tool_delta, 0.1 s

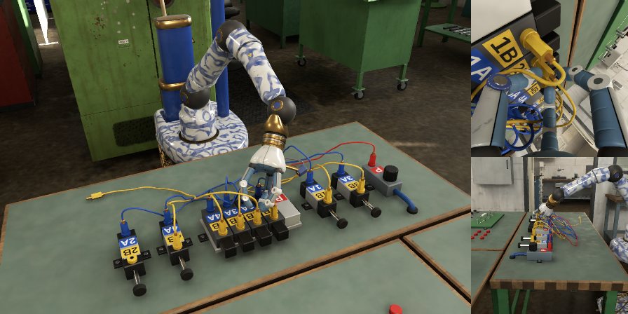R 35 611 751, -28 70 -66, -28 -72 -64, 25, tips 0 -20 147, 18 11 146, -18 11 147. Base. Camera 701, -2 53 85, 100 3 0

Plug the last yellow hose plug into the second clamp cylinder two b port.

R500501484500500500498t500501499i500499500m502499500 B500500500
